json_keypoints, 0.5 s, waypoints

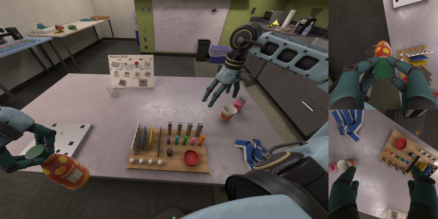R 374 -414 1115, 0 0 -100, 0 100 0, 112, tips 19 -66 131, 19 66 131, -19 66 131, -19 -66 131. L 376 186 1147, -1 0 -100, 74 -67 -1, 16, tips 19 16 130, 19 -16 130, -19 -13 130, -19 12 130. Base. Camera 127 -36 1425, 64 -31 -71, -43 -90 0
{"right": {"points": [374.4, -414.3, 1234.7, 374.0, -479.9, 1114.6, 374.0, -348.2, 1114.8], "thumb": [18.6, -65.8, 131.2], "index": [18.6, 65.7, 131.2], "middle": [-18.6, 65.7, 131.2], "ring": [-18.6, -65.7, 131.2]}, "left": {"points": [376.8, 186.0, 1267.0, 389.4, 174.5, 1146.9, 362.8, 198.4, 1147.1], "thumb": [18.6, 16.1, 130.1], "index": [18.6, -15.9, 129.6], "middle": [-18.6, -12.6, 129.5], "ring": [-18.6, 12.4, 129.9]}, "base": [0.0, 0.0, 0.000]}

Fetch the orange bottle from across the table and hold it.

{"right": {"points": [373.7, -413.9, 1235.0, 373.6, -479.7, 1115.0, 373.4, -348.0, 1115.1]}, "left": {"points": [376.2, 186.2, 1268.8, 383.1, 179.9, 1148.7, 367.9, 193.6, 1148.9], "thumb": [17.4, -8.8, 117.2], "index": [22.6, 21.1, 104.6], "middle": [-13.6, 14.5, 113.5], "ring": [-13.6, -16.6, 111.9]}, "base": [11.1, 15.4, -0.009]}
